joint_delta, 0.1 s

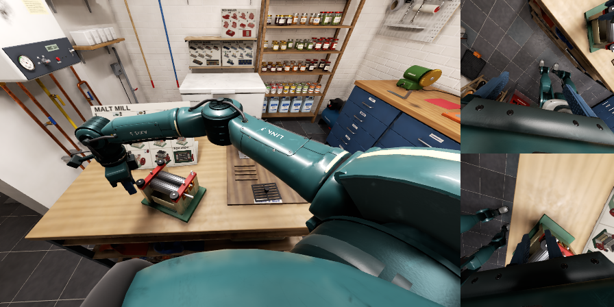R joints 87 -4 -95 57 -89 81 -27, 520 75 146, 0 5 -100, 100 -4 0, 30. L joints 128 70 -94 128 120 -107 62, 298 273 367, 0 0 -100, 0 -100 0, 110. Torso joints 492. Base. Head -32 43. Camera 100 -42 565, 62 -39 -68, -53 -85 0

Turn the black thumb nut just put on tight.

R506506497496497512367514 L499500500500499500499500 B500500500 E501500
